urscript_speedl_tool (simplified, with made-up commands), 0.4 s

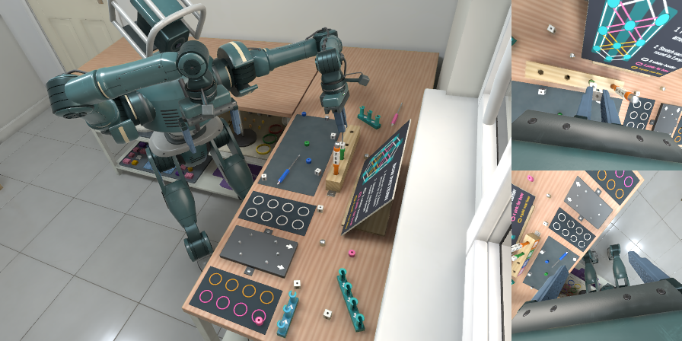R -173 538 688, 0 100 0, -88 0 -47, 110. L 176 699 885, 18 96 -20, -40 -11 -91, 16. Base. Camera 1638, -9 69 72, 99 13 0

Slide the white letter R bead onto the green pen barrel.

right: speedl(in_tool([0.000, 0.000, 0.000, 0.00, 0.00, 0.00]), a=5)
right: rq_move(0)
left: speedl(in_tool([-0.005, -0.003, 0.013, 0.01, -0.01, 0.00]), a=5)
left: rq_move(255)
set_base([0.000, 0.000, 0.000])
